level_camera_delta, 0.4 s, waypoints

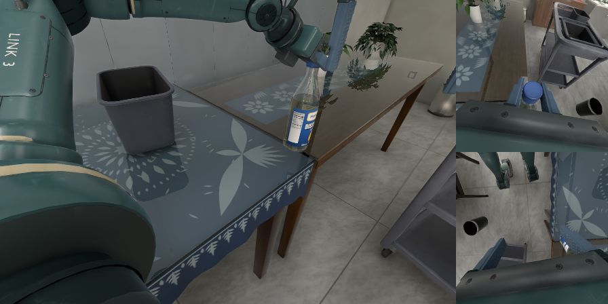R 183 71 255, 0 100 0, -76 0 65, 110. L 208 130 517, 74 54 40, 47 0 -88, 32. Camera 416, 0 60 80, 100 0 0

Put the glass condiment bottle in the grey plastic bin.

R500500499 L441429514501480499468
